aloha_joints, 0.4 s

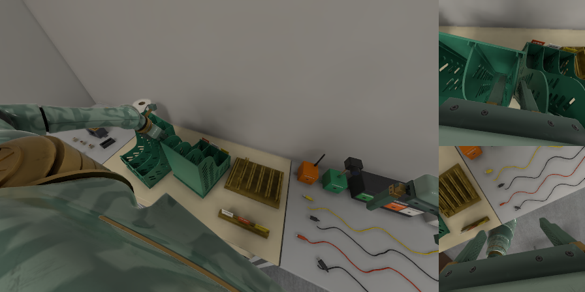R joints 92 53 -89 114 -125 111 -155, 407 -234 386, 0 0 -100, 0 -100 0, 110. L joints 100 103 -127 105 87 -38 14, 344 557 245, 51 -1 -86, -3 -100 0, 28. Torso joints 504. Base. Head 36 48. Camera 87 47 740, 54 39 -74, 59 -81 0
[1.752, 1.806, -2.222, 1.829, 1.511, -0.659, 0.253, 0.26, 1.613, 0.920, -1.560, 1.988, -2.181, 1.936, -2.702, 1.00, 0.504, 0.000, 0.000, 0.000, 0.628, 0.838]

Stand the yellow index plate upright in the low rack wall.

[1.746, 1.892, -1.959, 1.973, 1.646, -0.991, 0.333, 0.26, 1.613, 0.920, -1.560, 1.986, -2.181, 1.935, -2.703, 1.00, 0.505, 0.000, 0.000, 0.000, 0.628, 0.838]
